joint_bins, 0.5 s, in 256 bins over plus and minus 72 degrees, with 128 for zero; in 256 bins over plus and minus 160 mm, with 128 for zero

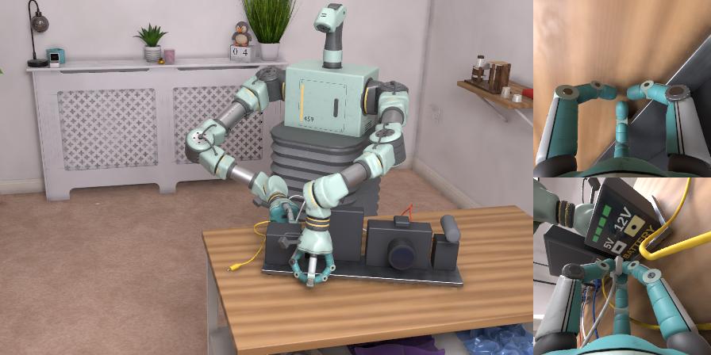R joints 67 20 -112 108 -14 -68 -53, 533 93 44, 76 62 -17, -15 -9 -98, 3, tips 0 -18 145, 5 2 147, -4 2 147. L joints 84 19 -101 44 -112 80 -96, 697 216 5, 17 -1 -98, -17 -98 -2, 17, tips 0 16 133, 14 -8 133, -14 -8 133. Torso joints 248. Base. Camera 2039 725 854, -84 -40 -36, -44 90 2

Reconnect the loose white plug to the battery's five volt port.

126 127 129 117 114 138 136 92 128 128 128 128 128 128 128 128 128 128 129 128 130 128 128 129 0 128 122 128 122 132 128 135 132 128 128 128 128 128
